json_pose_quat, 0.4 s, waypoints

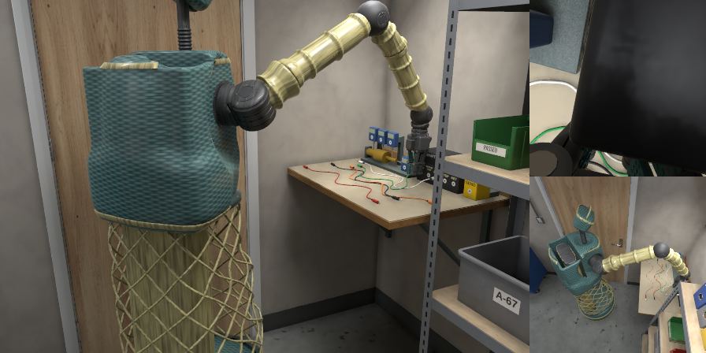R 682 -664 49, -5 4 -100, -69 -72 1, 11. Base. Camera -1254 -851 564, 88 39 -28, 40 -92 -2
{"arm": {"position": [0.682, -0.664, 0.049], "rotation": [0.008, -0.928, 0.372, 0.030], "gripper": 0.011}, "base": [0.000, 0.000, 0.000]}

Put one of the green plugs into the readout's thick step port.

{"arm": {"position": [0.691, -0.673, 0.049], "rotation": [-0.002, -0.928, 0.372, 0.004], "gripper": 0.000}}
